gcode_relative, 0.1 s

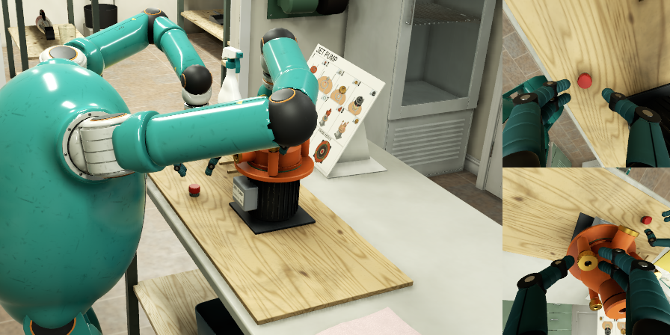R 420 -115 232, 9 17 -98, -40 91 12, 35, tips 0 -26 146, 12 26 147, -12 25 146. L 324 115 85, 0 1 -100, 90 -43 -1, 46, tips 0 32 145, 12 -31 147, -12 -31 147. Base. Camera -228 -1359 813, 39 82 -42, 91 -42 4

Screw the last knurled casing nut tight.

T1 G91 G1 X0.1 Y-0.2 Z0.7 A-1.5 B-1.3 C11.6 S35.0
T2 G91 G1 X0.0 Y0.0 Z0.0 A0.0 B0.0 C0.0 S46.5
